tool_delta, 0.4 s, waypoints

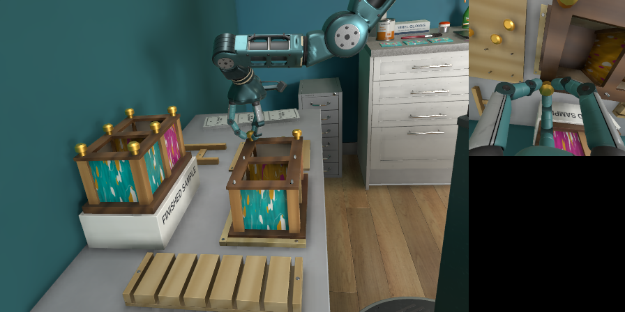R 4 371 979, 0 100 0, -51 0 -86, 19, tips 0 -18 151, 15 9 151, -15 9 152. Base. Camera 525, -4 40 91, 99 11 0

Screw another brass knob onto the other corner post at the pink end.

R501500499500499442505t500497500i502502500m497502501 B500500500
